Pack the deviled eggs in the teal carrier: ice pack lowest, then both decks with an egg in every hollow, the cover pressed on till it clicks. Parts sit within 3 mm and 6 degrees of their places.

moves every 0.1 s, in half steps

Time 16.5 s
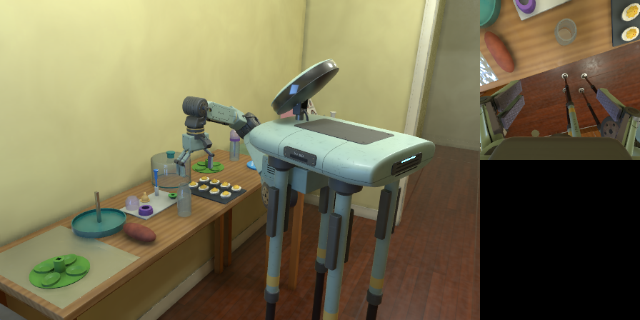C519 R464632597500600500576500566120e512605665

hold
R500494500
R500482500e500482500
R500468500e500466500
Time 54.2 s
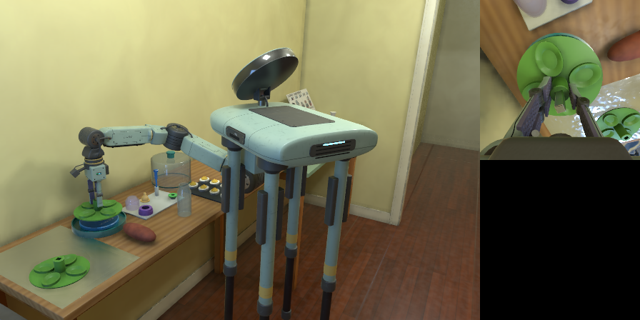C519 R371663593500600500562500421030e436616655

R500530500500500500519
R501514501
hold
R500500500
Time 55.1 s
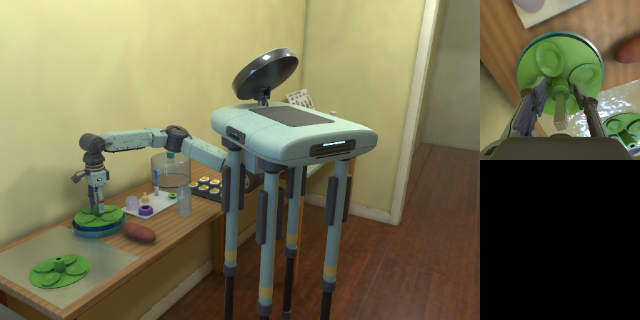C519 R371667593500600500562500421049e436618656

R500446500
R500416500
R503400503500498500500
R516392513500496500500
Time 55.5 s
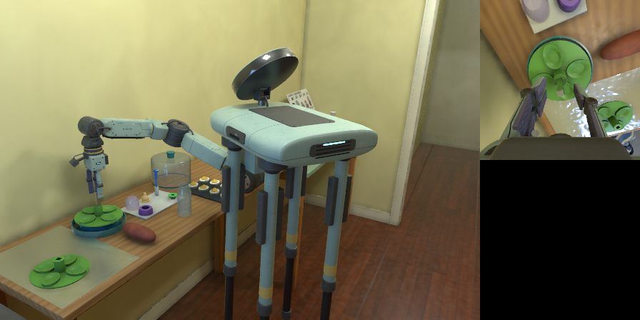C519 R372649594500600499562500422049e437611653

R528394525500496500500
R547410541501494499500
R561426555501494499500
R574446565500494500500
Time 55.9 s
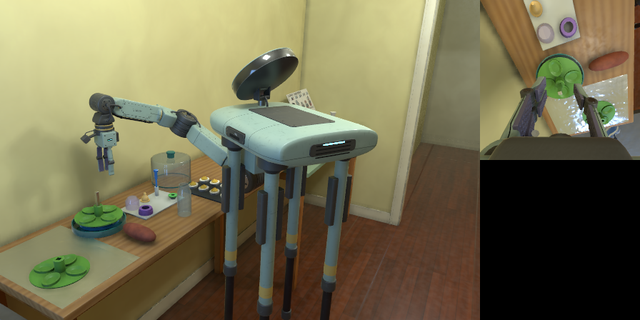C519 R382630603499600500565500424049e444601658

R581460572500494500500
R585474576501494499500e564496578
R586482575500494497500
R585490576500494497500
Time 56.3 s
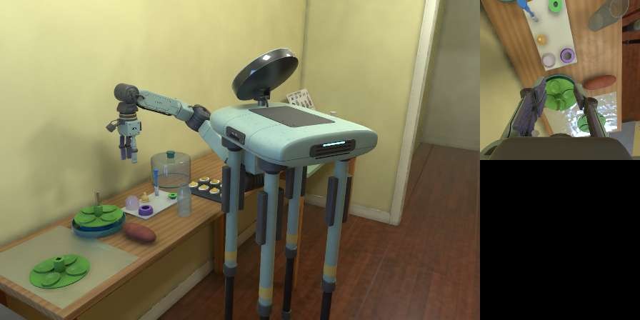C519 R398625617499600500568500427049e459600674

R585494576500494497500
R588498576500494497500
R588504576500494497500
R586510578501494499500
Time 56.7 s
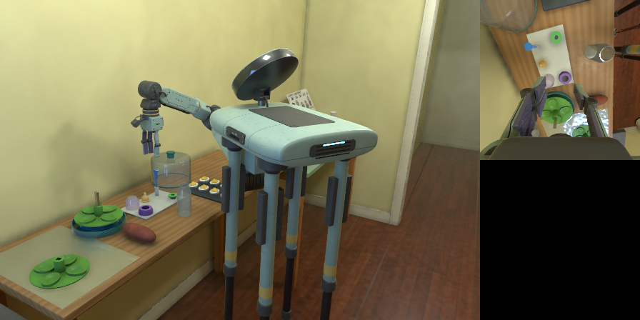C519 R419625635499600500572500431049e476603689

R586514578501494499500e602516554
R585518576500494497500e612512547
R585520576500494497500e622510537
R583524575499494499500e630508525
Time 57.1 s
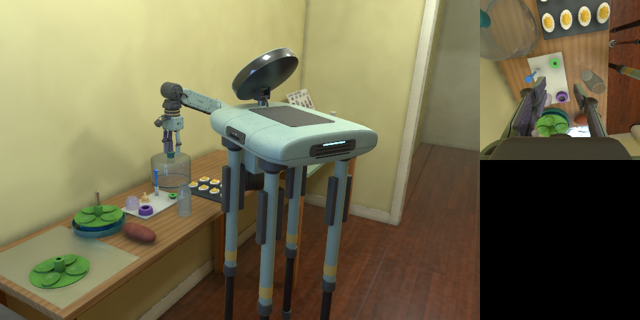C519 R437628651499600500575501434049e499606699

R583530575499494499500e634510515
R581536572e630514506
R579544571501496499500e629516496
R572556564501494499500e619522489
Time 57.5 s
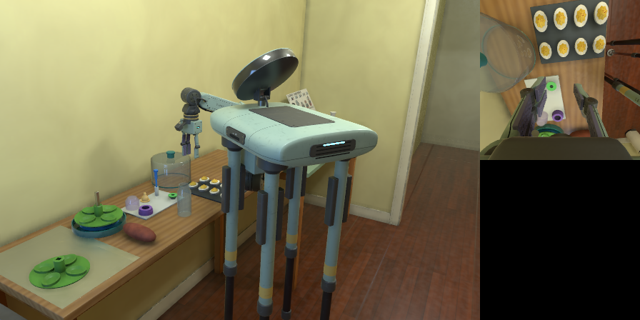C519 R454637666499600500577500437049e527609701

R567570558501494499500e615522482
R551582545500494500500e590530483
R535586533500494500500e571518480
R518572518e542512486
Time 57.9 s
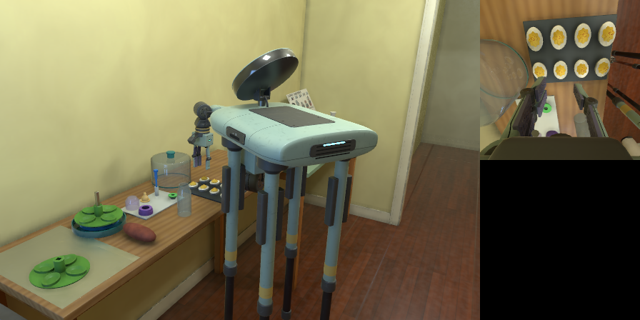C519 R463654675500600500580500440049e547615697

R507550507501498499500e518508496
R501526501
hold
hold
hold
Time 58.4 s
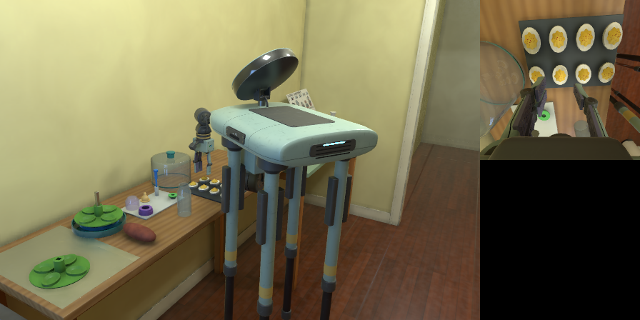C519 R464659675500600500580500441049e550616697

hold
R500520500
R500542500
R501560499
